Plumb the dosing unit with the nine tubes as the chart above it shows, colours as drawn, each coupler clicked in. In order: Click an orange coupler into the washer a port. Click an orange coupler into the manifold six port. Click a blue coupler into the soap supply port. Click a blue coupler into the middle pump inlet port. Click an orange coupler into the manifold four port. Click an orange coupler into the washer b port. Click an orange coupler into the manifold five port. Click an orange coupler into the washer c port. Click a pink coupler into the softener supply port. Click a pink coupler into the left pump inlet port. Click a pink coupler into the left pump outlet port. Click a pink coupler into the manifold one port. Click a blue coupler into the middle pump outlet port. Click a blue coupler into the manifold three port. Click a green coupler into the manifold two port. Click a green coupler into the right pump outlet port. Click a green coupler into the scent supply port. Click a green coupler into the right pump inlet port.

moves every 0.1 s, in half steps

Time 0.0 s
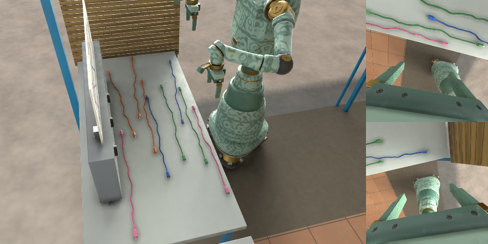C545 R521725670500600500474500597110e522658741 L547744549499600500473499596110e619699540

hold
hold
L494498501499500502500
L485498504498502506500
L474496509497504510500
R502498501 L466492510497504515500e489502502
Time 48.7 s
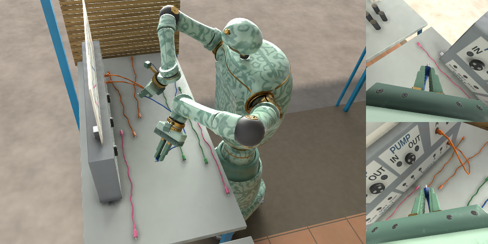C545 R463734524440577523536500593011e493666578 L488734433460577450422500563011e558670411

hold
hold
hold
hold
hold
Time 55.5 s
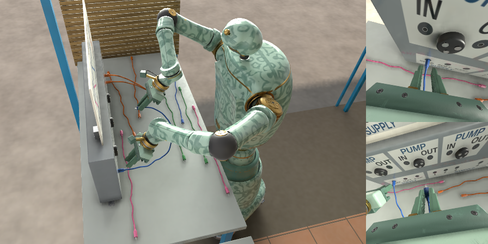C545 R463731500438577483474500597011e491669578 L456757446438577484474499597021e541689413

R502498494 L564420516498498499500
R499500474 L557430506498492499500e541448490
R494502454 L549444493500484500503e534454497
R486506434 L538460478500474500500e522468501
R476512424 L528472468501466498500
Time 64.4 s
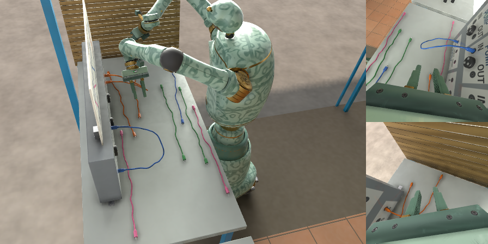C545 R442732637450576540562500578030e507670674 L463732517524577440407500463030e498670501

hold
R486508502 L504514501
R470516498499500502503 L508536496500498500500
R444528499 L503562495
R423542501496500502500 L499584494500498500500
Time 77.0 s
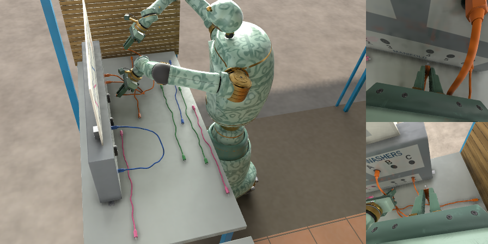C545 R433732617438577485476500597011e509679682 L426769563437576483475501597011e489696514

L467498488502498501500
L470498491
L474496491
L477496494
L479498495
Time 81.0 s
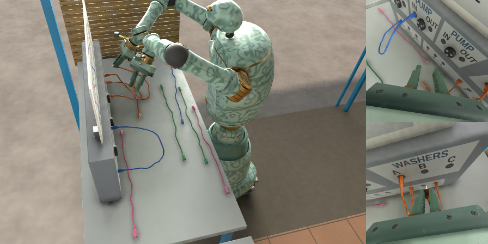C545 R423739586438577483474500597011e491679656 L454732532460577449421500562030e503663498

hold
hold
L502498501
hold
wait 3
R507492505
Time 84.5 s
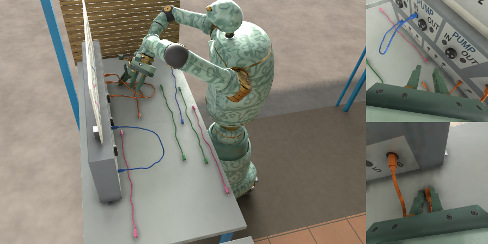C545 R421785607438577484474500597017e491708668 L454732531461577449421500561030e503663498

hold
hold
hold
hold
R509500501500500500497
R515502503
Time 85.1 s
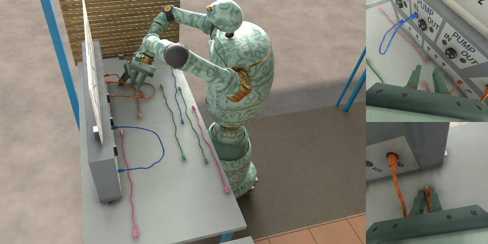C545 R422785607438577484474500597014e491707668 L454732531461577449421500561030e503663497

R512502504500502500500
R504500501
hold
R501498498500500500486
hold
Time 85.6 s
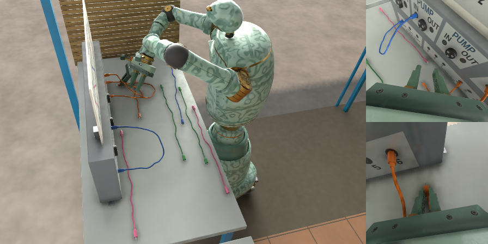C545 R423785607438577484475500597011e492708669 L454732531461577449421500561030e503663497

hold
R500488500
R500474500
R503454500
R503434500
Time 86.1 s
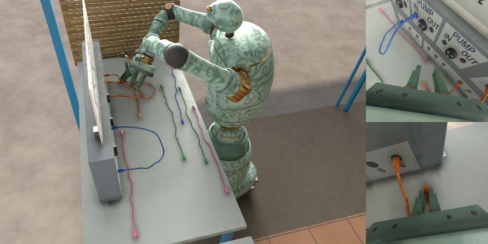C545 R423781607438577484475500597011e492704670 L454732531461577449421500561030e503663497

R502416501
R500404500
R500398500
R501396498
R508404489
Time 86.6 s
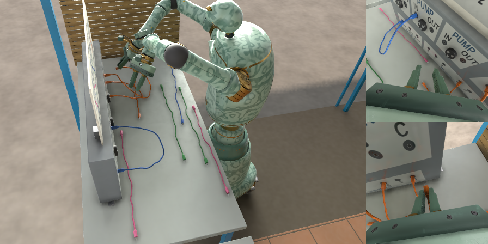C545 R423757607438576484475500597011e496689672 L454732531461577449421500561030e503663498

R516414477
R529428456
R537442441
R532460434
R517478438
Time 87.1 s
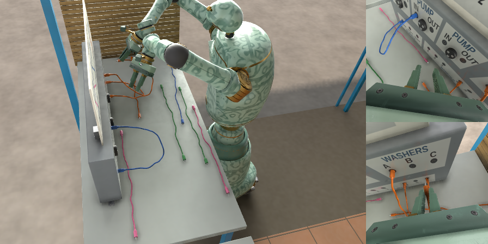C545 R431736595438576484475500597011e497678666 L454732531461577449421500561030e503663498

R489498453
R468518470
R466520483
R474516491
R486508495
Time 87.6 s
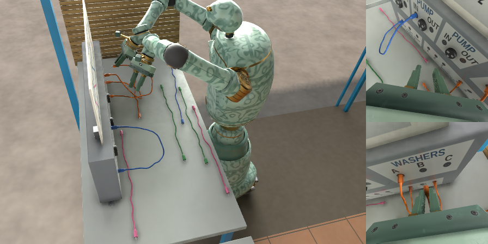C545 R424739587438577484475500597011e492680657 L454732531461577449421500561030e503663498

hold
hold
hold
hold
R486496495500500503500
R471496492498500506500
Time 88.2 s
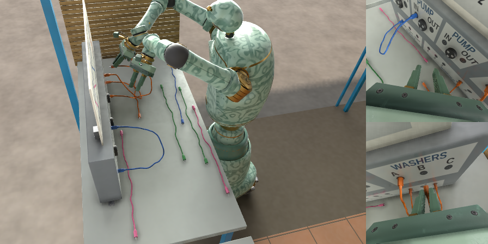C545 R421739586437576484475500597011e491681656 L454732531461577449421500561030e503663497

R467498488498500506500
R467498488499500504500
R471496492
R477498494
R480500493499498502500
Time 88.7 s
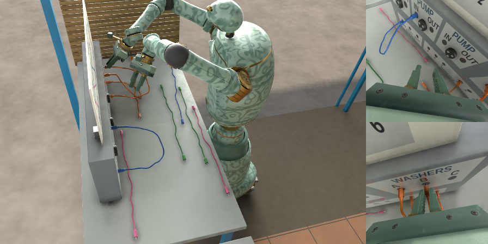C545 R414739584436575484476500597011e489683652 L454731532461577449421500561030e503663498

R473500493
R467500491499500504500
R461500489
R458500490
R458500490
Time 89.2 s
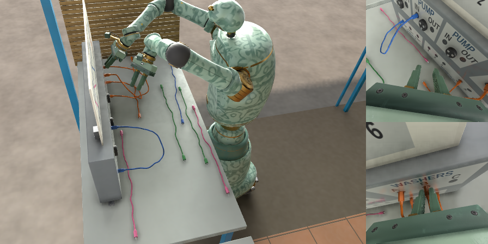C545 R412739584437576484476500597012e488684649 L455731532460576449421500561030e503663498

R459500488
R467500491
R488500496
R507500500
R510500500
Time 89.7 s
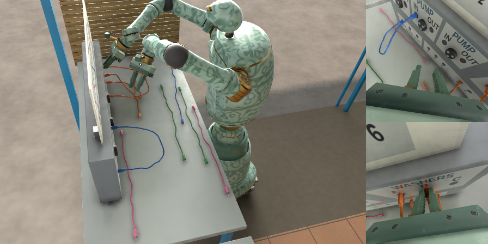C545 R411739583434574484476500597011e488684650 L453732531461577449421500561030e503663497

hold
hold
hold
R504500498501498498510
R503498500 L502500501
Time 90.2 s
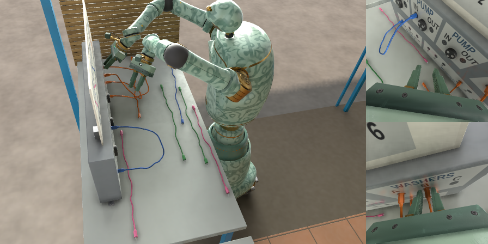C545 R411739583434574483475499597021e488684650 L454732531461577449421500561030e503663497

R510486503 L503508507500494500500
R520474510498502499500 L501518516500486500500
R533470526498508499500 L501532530500478500500
R536470546500514500500 L500544542500470500500
R528486567500522500503 L501552547499464502500
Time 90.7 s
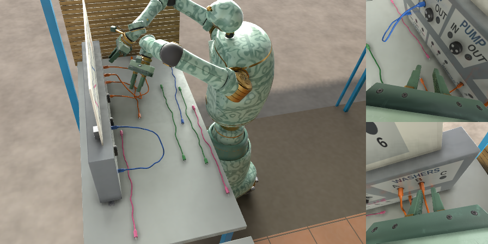C545 R418732591433573488482500598023e492679656 L454740539472577443410500544030e498669508

R519502587500532500500 L501558543499462502500
R512512597501536498500 L504566530500464500500
R511516599500538497500 L504570515500464500500
R512518600500538497500 L507574505500462500500
R511518601501538498500 L507576500500464500500
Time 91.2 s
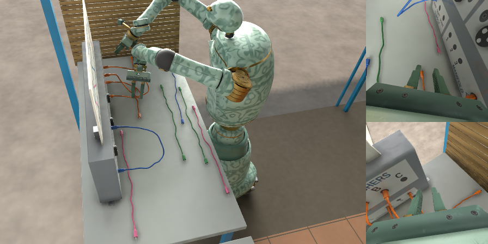C545 R422736617434575510516501599024e498677668 L454759544494576436400500509030e493685523

R511518601500540500503 L507574500500466500500
R512518600500540500500 L507568500500468500500
R512518600501538498500 L507550500502476501500e493554507
R512516600501538498500 L504530498500486503500e495538497
R514516598500538500500 L501514498
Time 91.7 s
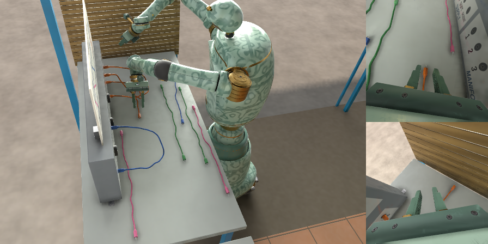C545 R425741645443575533551501586027e503679676 L456773544508576436401500487030e490701527

R515516596500538500503 L500502500500498500500
R514518598501538498500
R514520594500540497500
R513532578498538499500
R513546561500538500500
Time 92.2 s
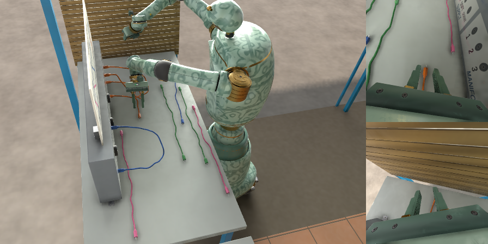C545 R429749669459576550578501562030e507683682 L456773544509576436401500486030e490702527

R509566536501538498500
R507582515501538498500
R507586505500536500500
R506580502500532500500
R506560499500524500500
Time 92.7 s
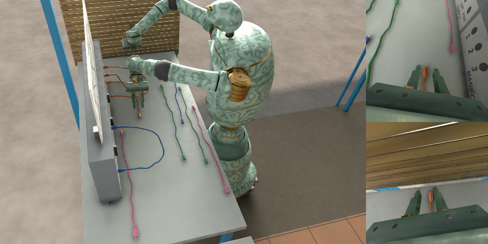C545 R430771673479576561594500533030e497693674 L456773544509576436401500486030e490702527

R506538499500514500500
R503516500500506500500
hold
R501498498
hold
R500500500 L501502498
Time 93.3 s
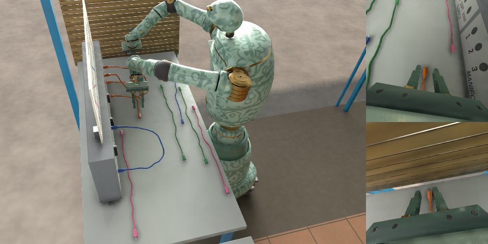C545 R431774673482576562596500528030e494697672 L456773544509576436401500486030e490702527

R502510501499506502500 L502512497500496500500
R503522500499510502500 L502522494500494500500
R503532500500512500500 L500532493500492500500
R502538501500512500500 L502538494500492500500
R502536501 L501536496e500538497
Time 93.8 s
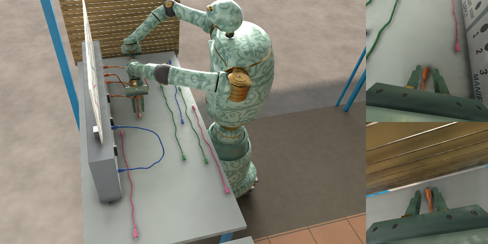C545 R431781673487576563598500520030e492702669 L456780543513576437402500480030e490708527

R501528498 L501530498502498501500e499534494
R501520498500500500500 L503522500
R503514500 L500514500
L500506500
R500502500
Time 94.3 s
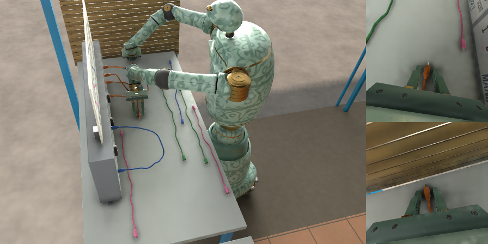C545 R431787673488576563598500519030e491705668 L456786543513577437402500479030e490713527

hold
hold
R503486500 L502486501
R503472500 L502472501
R502458501 L501458498
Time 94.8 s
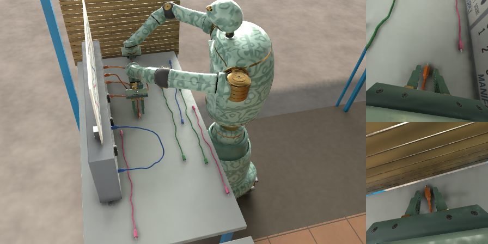C545 R431783673487576563598500519030e492704668 L456782543513577437402500480030e490711526

R502448501 L501450498
R500454500 L500456500
R500468500 L502468501
R500482500 L500482500
hold
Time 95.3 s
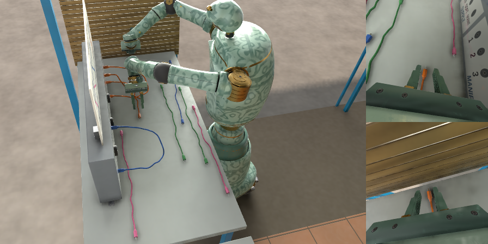C545 R431774673487577563598500519030e493697670 L456773543513577437402500480030e490703525

hold
L503500500
hold
R503502500
R503512500 L501510498
R502522501 L503524500
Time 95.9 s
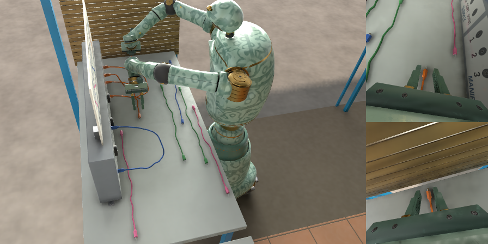C545 R431776673488576563598500519030e493698670 L456775543513577437402500479030e490704525

R500532500 L502534501
R501538498 L500538500499502502500
R501536498 L501536498
R502528501 L503530500500500500500
R502520501 L502520501
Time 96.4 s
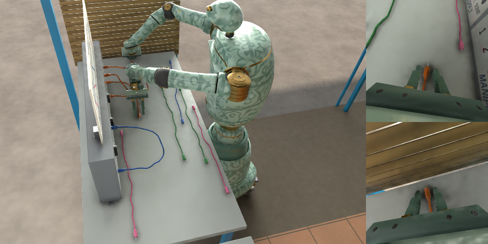C545 R431785674488576563598500519030e491704668 L456785543513576437402500480030e490711527

R501514498 L502514501
R501506498 L500506500
R501502498498500499500
hold
hold
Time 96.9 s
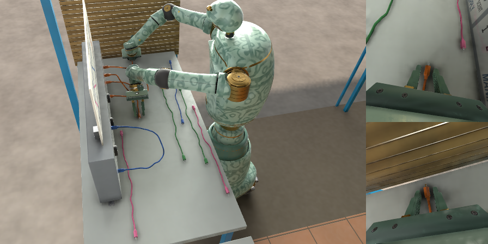C545 R431787673488577563598500519030e491705668 L456786543513576437402500480030e491713527

R502498501500500500470 L501500498500500500469
hold
hold
hold
R500496500 L502498501
R500488500 L502488501
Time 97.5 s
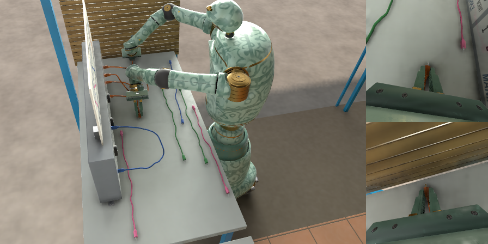C545 R431786674488577563598500519011e491705668 L456786543513576437402500480011e490713527

R503476500 L502474501500502500500
R513454499502496501500 L509454504500506500500
R523434499502492501500 L517436510500512500500
R536420498500486500500 L528420515500520500500e498434479
R546418494498480499500 L537416517500526500500
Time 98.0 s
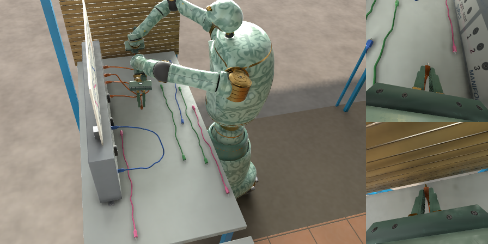C545 R435773673483577562597501526011e496695674 L459772545506577436401500490011e490701524

R552422478501478498500 L537422507500528500500
R555428461501478498500 L533430494498526499500
R557438445501478498500 L527438475500524497500
R556444435501478498500 L523446465501522498500
R555446429501476498500 L523448460500522500500
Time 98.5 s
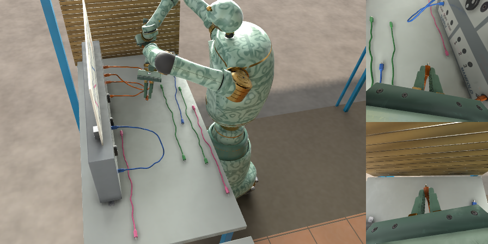C545 R451753659469577556588500548011e506680681 L468753541489577437401500517011e492682513

R558446426501476498500 L523448460498522499500
R558448426500476500500 L523448460498522499500
R555448426498476499500 L522448462500522500500
R553450429500476497500 L520450465500522500500e526462447
R546452435501476498500 L517456473498522499500
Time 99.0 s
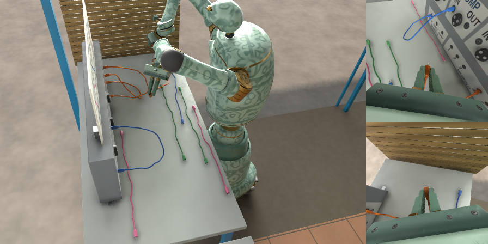C545 R466739639456576547574500567011e510669677 L474739530475577441408500538011e499669499

R526462447500472500500 L505468493498524499500
R503472465500470500500 L490480520500526500500
R480484486498466499500 L475492549500528500500
R465490497498464499500 L467502567500530500500
R459494503500464500500 L465508573500532500500
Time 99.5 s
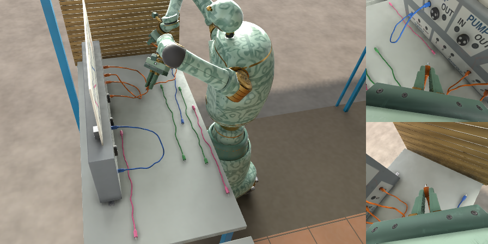C545 R463733633444577532550500587011e514667680 L469736541461576449421501561011e500666502

R459492503500464500500 L463508572502532501500
R460492501500462500500 L463506572502532501500
R461492499500462500500 L464508575502532501500
R460492501499464502500e517538534 L464508575502532501500
R460492501499464502500e514548535 L465508573502534501500
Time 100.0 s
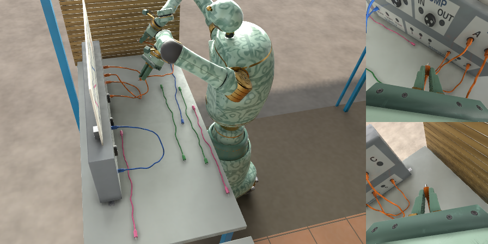C545 R451731634437577511517500599011e520675689 L459738561447576463443501582011e498669514

R460494501500462500500 L464508575502534501500
R463494501500462500500 L465506573502532501500
R464492499500464500500 L465508573501532498500e491528530
R464494499498466499500 L465512570501530498500e489534529
R466494500499472502500 L460522553502524501500
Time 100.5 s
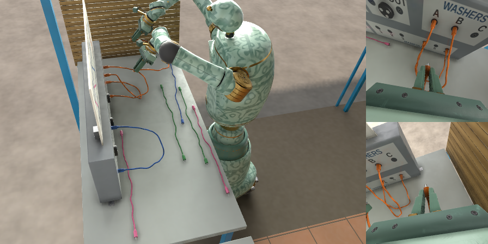C545 R442730634437577491485500599011e522683694 L450741579440577478467501594011e496676524

R470498498499480502500 L457536533502518501500
R475500494500488500500 L454550514502512501500
R477504494500496500500 L450562494
R477504494 L449568486
R479504492 L449568486
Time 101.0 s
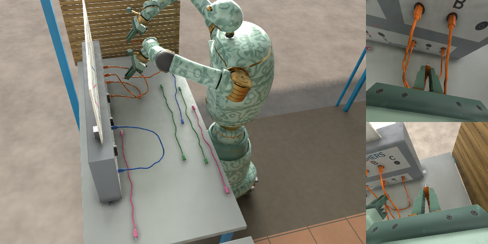C545 R433731633438577484475500597011e519684693 L435757582438577484475500597011e492689526

R480504493 L452566485
R482504494 L456562486
R486502495 L467548488
R491500499 L477530491
R497500498 L489514495
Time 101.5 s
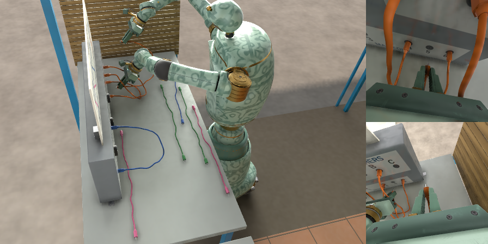C545 R429732632438577484476500597011e516683690 L426769579438577484475500597011e491701528

hold
hold
hold
hold
L487498494
L472496487
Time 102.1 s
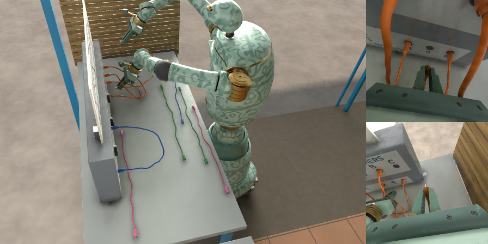C545 R429732632438577484476500597011e515683690 L425769579438577484475500597011e491702528

L468496487501500498500
L467496488501498498500
L471498489
L474498491
L477498494
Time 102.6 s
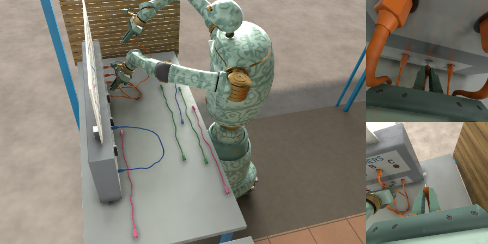C545 R429732632438577484476500597011e515683690 L416769576438577484475500597011e491705529

L479498492
L479498492
L473498490
L467500488
R496502499 L462500488
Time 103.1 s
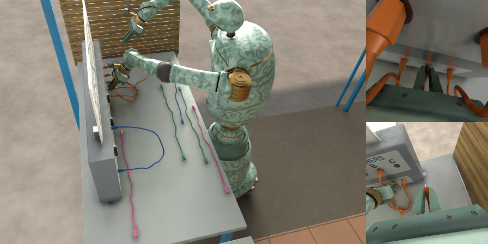C545 R430731632437576484476500597011e515683690 L414769576440579484474500597011e492708532

hold
L471500489
L491500496
L507500500
L512498501
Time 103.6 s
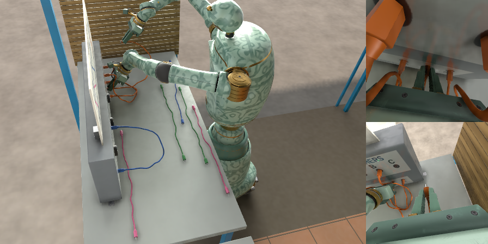C545 R429732632438577484476500597011e515683690 L413769575439578484474500597011e491706530

hold
hold
hold
hold
L506498499500500497510
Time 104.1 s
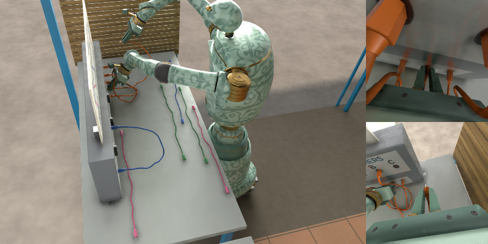C545 R429732632438577484476500597011e515683690 L413769575438577484475500597011e491706530

L504498501
L510486503
L521472505e498478486
L539450508e496458478
L555428512
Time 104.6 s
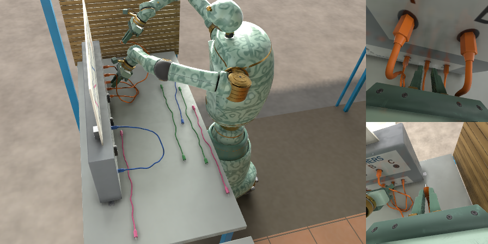C545 R429732632438577484476500597011e515683690 L420761577438577484475500597021e491701527

L564418516
R502498494 L566416518
R503500475 L567416516
R503500451 L565422509501496498503
R506498423 L556436491501488498500
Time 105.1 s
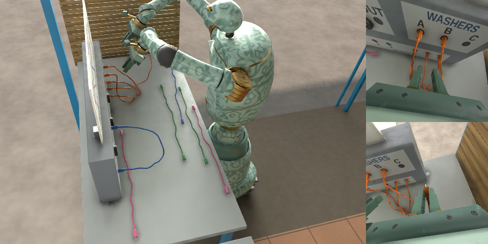C545 R429732624438577484476500597011e512682687 L437740581438577483473500596024e494682524

R506500406500498500500 L545452471498480499500
R493508409 L533470447498472499500
R479516423 L524484431500464500504
R465522446 L521490426500462500500
R457526467 L521490426498462499500e504486471
